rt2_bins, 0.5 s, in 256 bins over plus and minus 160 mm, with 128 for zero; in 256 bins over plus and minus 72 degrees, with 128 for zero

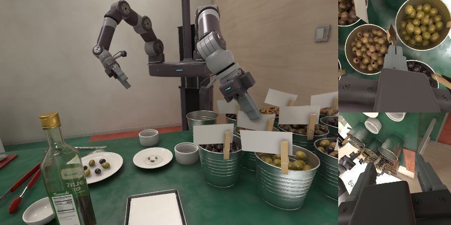R 456 -45 270, -3 73 -68, -61 -55 -57, 72. L 516 568 202, -18 50 -85, 98 4 -18, 1. Camera 1052 690 376, -75 -60 -29, -61 79 -7

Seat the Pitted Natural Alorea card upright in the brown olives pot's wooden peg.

0 128 128 128 128 128 128 58 127 129 129 125 126 129 255
